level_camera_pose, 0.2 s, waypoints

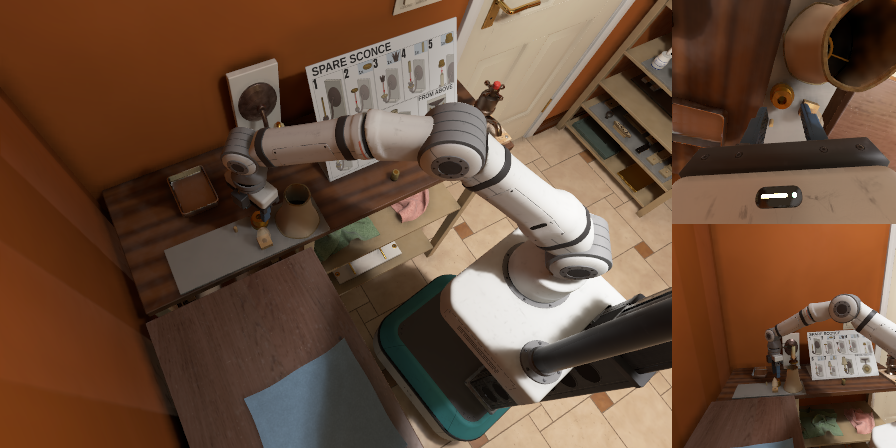R -117 880 475, 2 100 0, 78 -2 -63, 44. Base. Camera 962, 7 89 45, 100 -7 0
R471720369502600500578498437044 B500500500

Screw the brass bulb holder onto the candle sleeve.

R471722370502600500578499437044 B499500500
